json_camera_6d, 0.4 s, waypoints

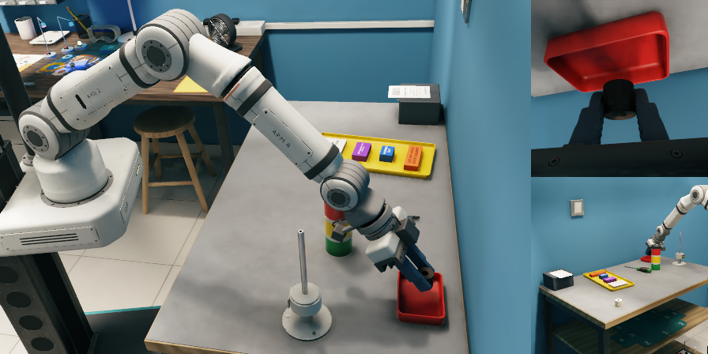R 281 177 910, 66 73 18, 41 -55 73, 29. Camera 748, -9 -82 -57
{"arm": {"position": [0.281, 0.177, 0.910], "rotation": [-0.633, 0.405, 0.659, 0.407, -0.550, 0.729], "gripper": 0.029}}

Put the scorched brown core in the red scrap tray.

{"arm": {"position": [0.284, 0.200, 0.925], "rotation": [-0.634, 0.405, 0.659, 0.408, -0.550, 0.729], "gripper": 0.024}}
